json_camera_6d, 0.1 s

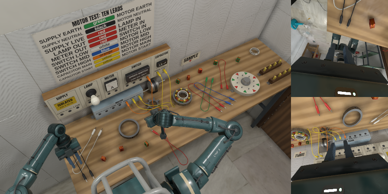R 30 105 1192, -27 4 96, -87 42 -26, 26. L -340 330 1136, 32 85 41, 84 -46 29, 26. Base. Camera 1288, -1 -56 -83
{"right": {"position": [0.030, 0.105, 1.192], "rotation": [0.412, 0.908, 0.078, -0.871, 0.417, -0.259], "gripper": 0.026}, "left": {"position": [-0.340, 0.330, 1.136], "rotation": [-0.439, -0.252, 0.863, 0.840, -0.457, 0.294], "gripper": 0.026}, "base": [0.000, 0.000, 0.000]}

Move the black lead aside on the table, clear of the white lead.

{"right": {"position": [0.030, 0.105, 1.193], "rotation": [0.412, 0.908, 0.078, -0.871, 0.417, -0.259], "gripper": 0.026}, "left": {"position": [-0.343, 0.330, 1.141], "rotation": [-0.442, -0.250, 0.862, 0.837, -0.460, 0.296], "gripper": 0.026}, "base": [0.000, 0.000, 0.000]}
